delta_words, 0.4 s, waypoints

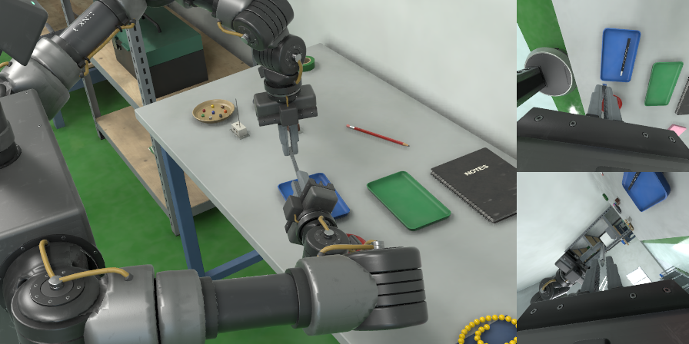R -14 811 1121, -15 0 99, -47 88 -7, 13. L -28 801 1224, 0 100 1, 99 0 15, 6. Camera 977, -6 57 82, 99 11 0

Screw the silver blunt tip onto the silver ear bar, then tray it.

R right 1 tipaway 0 close 8 L right 0 close 6
